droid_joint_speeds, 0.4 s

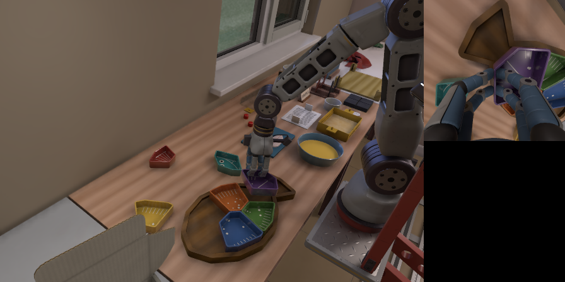R joints -23 9 135 3 37 -109, 616 149 89, -3 3 -100, -64 77 4, 0, tips 18 -6 145, 18 7 145, -18 6 146, -18 -7 145. Torso joints 388. Base. Camera 301 889 752, 45 -68 -58, -79 -60 8

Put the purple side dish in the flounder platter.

[0.01, 0.10, 0.05, 0.09, -0.15, -0.15, 1.00, 0.000, 0.000, 0.000, 0.000, 0.000, 0.000, 0.000, 0.000, 0.000, 0.000, 0.000, 0.000, 0.000, 0.000, 0.000, 0.000]
